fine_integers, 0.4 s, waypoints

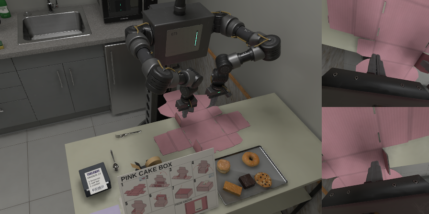R 380 -80 67, 0 0 -100, 1 -100 0, 0. L 378 103 101, 1 0 -100, 1 -100 0, 0. Base. Camera 1263 -662 1194, -63 31 -71, 39 92 5
37953,-8021,6707,-31376,-125,56,0,37828,10334,10082,31414,111,96,0,0,0,0

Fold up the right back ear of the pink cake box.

38006,-7850,4510,-31389,-137,49,0,37783,18406,6339,31405,167,22,401,-6,0,3
